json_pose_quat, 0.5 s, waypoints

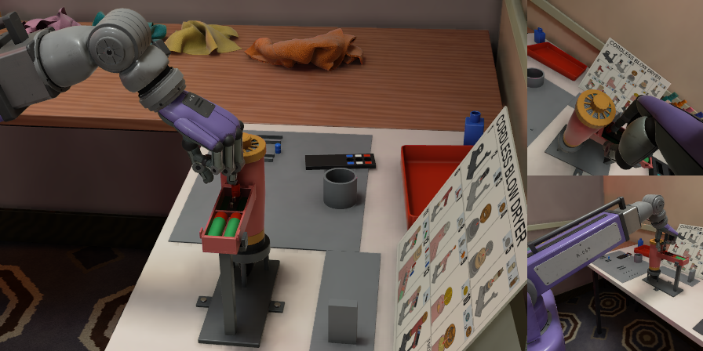R 651 100 207, -1 7 -100, 100 7 0, 4, tips 15 31 122, 15 65 123, 6 36 87, -8 31 78, -18 32 71. Base. Camera 1076 -865 795, -31 82 -49, 94 33 -4
{"arm": {"position": [0.651, 0.100, 0.207], "rotation": [0.026, -0.680, -0.732, -0.023], "gripper": 0.004, "thumb": [0.015, 0.031, 0.122], "index": [0.015, 0.065, 0.123], "middle": [0.006, 0.036, 0.087], "ring": [-0.008, 0.031, 0.078], "little": [-0.018, 0.032, 0.071]}, "base": [0.000, 0.000, 0.000]}

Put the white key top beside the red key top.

{"arm": {"position": [0.652, 0.104, 0.241], "rotation": [0.029, -0.680, -0.732, -0.018], "thumb": [0.016, 0.031, 0.122], "index": [0.015, 0.066, 0.123]}}
